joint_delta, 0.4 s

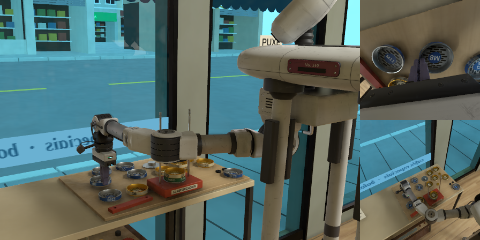R joints -73 90 89 73 91 91 91, 736 373 49, -1 0 -100, 100 0 -1, 3. Torso joints 686. Base. Camera -530 942 583, 79 -57 -21, -58 -81 1

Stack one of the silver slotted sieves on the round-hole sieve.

R501521486498484519501497
